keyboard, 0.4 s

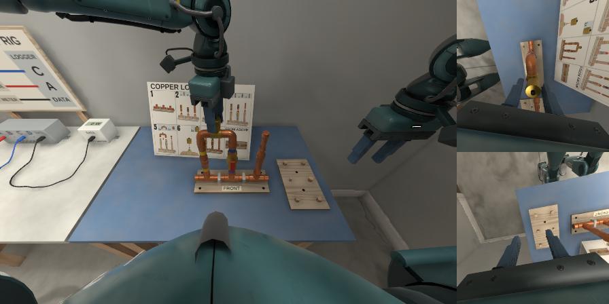R 326 268 241, -2 100 -2, -100 -2 -5, 52. L -33 227 322, 0 100 0, 33 0 94, 38. Base. Head -4 46. Camera 503, 0 72 69, 100 0 0

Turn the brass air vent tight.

L> x38
